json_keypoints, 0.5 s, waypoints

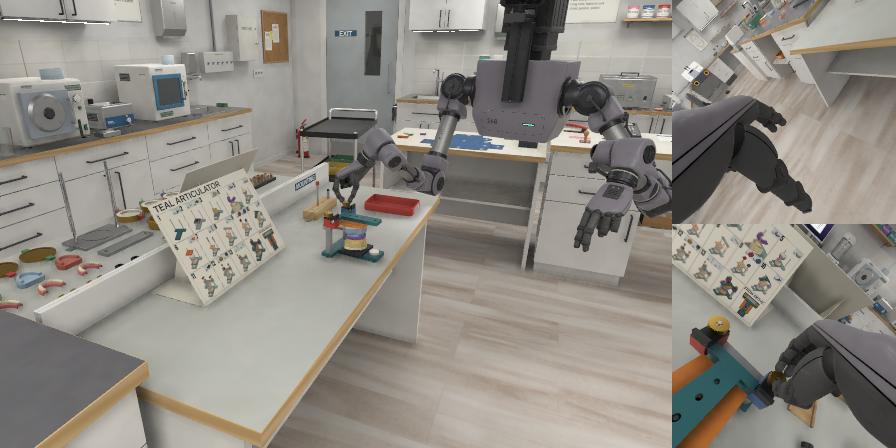R 500 -373 167, 1 -1 -100, 37 -93 1, 12, tips 15 34 123, 22 61 125, 5 62 125, -12 41 60, -27 39 55. L 470 360 214, 0 0 -100, -98 17 0, 96, tips 15 10 124, 26 -103 125, 5 -104 125, -11 -40 66, -27 -37 59. Base. Camera 1635 516 650, -72 -59 -37, -64 77 0
{"right": {"points": [498.9, -372.2, 286.8, 494.5, -358.3, 166.7, 506.3, -388.0, 167.0], "thumb": [14.7, 34.4, 123.1], "index": [21.7, 60.6, 124.5], "middle": [5.0, 61.9, 124.8], "ring": [-11.5, 41.1, 60.3], "little": [-27.3, 38.6, 54.6]}, "left": {"points": [469.4, 360.3, 334.1, 412.9, 370.5, 213.9, 527.1, 350.2, 214.4], "thumb": [14.8, 10.0, 123.7], "index": [25.7, -103.3, 124.8], "middle": [5.0, -104.0, 125.4], "ring": [-11.3, -40.0, 65.7], "little": [-27.0, -37.4, 59.4]}, "base": [0.0, 0.0, 0.000]}

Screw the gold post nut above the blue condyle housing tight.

{"right": {"points": [499.9, -370.8, 285.0, 499.6, -363.1, 164.9, 500.5, -383.0, 165.3], "thumb": [16.1, 43.0, 120.8], "index": [21.6, 57.3, 123.4], "middle": [5.0, 56.9, 122.8], "ring": [-11.6, 43.0, 56.9], "little": [-27.6, 40.5, 51.0]}, "left": {"points": [469.1, 360.3, 333.9, 412.4, 370.2, 213.6, 526.6, 349.9, 214.1], "thumb": [14.9, 10.2, 123.8], "index": [25.8, -103.3, 124.8], "middle": [5.0, -104.5, 125.4], "ring": [-11.4, -40.0, 65.8], "little": [-27.4, -37.8, 59.0]}, "base": [0.1, 0.0, 0.000]}
